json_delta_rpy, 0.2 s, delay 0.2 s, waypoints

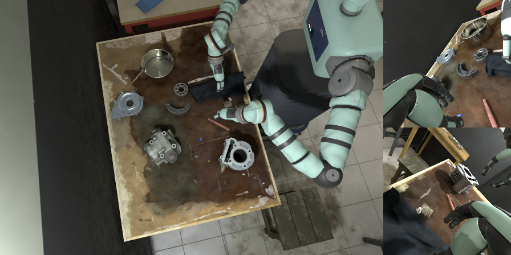R 458 56 83, -1 0 -100, -5 100 0, 56, tips 13 5 104, 18 74 105, 3 74 105. L 466 252 166, 0 -4 -100, -97 22 -1, 27, tips 13 -20 105, 18 -59 106, 3 -60 105. Base. Camera 633 538 1145, -3 -26 -97, -100 10 1

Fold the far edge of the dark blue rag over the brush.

{"right": {"position": {"x": 19.7, "y": -4.8, "z": -1.6}, "rotation": {"roll": -0.1, "pitch": -0.4, "yaw": 7.0}, "grip": 0.77, "thumb": {"thumb_x": 0.0, "thumb_y": -3.1, "thumb_z": 0.0}, "index": {"index_x": 0.0, "index_y": 3.0, "index_z": 0.0}, "middle": {"middle_x": 0.0, "middle_y": 2.8, "middle_z": 0.0}}, "left": {"position": {"x": -9.4, "y": 16.6, "z": 15.2}, "rotation": {"roll": 1.9, "pitch": -0.1, "yaw": 0.0}, "grip": 0.33, "thumb": {"thumb_x": -0.7, "thumb_y": -0.7, "thumb_z": 0.0}}, "base": {"forward": 0.0, "left": -0.8, "turn_left": 0.0}}
